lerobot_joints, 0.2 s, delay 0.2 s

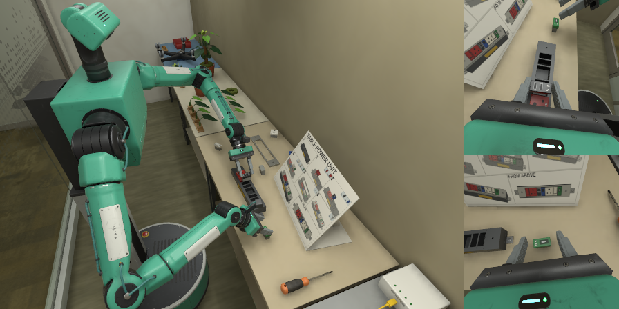R joints 2 45 -25 115 -158 51 28, 556 -292 80, 69 17 -70, 24 -97 0, 60. L joints 71 34 -107 99 84 -23 161, 543 -2 97, 12 -70 -71, -98 -18 2, 43. Torso joints 734. Base. Camera 362 -911 942, 10 78 -62, 99 -16 -4
{"right_j1.pos": 1.9, "right_j2.pos": 45.2, "right_j3.pos": -25.5, "right_j4.pos": 114.6, "right_j5.pos": -158.4, "right_j6.pos": 50.5, "right_j7.pos": 27.9, "right_grip.pos": 55, "left_j1.pos": 71.3, "left_j2.pos": 34.0, "left_j3.pos": -106.6, "left_j4.pos": 99.2, "left_j5.pos": 84.1, "left_j6.pos": -22.8, "left_j7.pos": 160.9, "left_grip.pos": 39, "t1.pos": 734.5, "forward.pos": 0.0, "left.pos": 0.0, "turn_left.pos": 0.0}

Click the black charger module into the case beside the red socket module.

{"right_j1.pos": 1.9, "right_j2.pos": 45.2, "right_j3.pos": -25.5, "right_j4.pos": 114.6, "right_j5.pos": -158.4, "right_j6.pos": 50.5, "right_j7.pos": 27.9, "right_grip.pos": 55, "left_j1.pos": 70.7, "left_j2.pos": 34.0, "left_j3.pos": -106.9, "left_j4.pos": 99.3, "left_j5.pos": 83.0, "left_j6.pos": -22.3, "left_j7.pos": 160.9, "left_grip.pos": 31, "t1.pos": 734.5, "forward.pos": 0.0, "left.pos": 0.0, "turn_left.pos": 0.0}
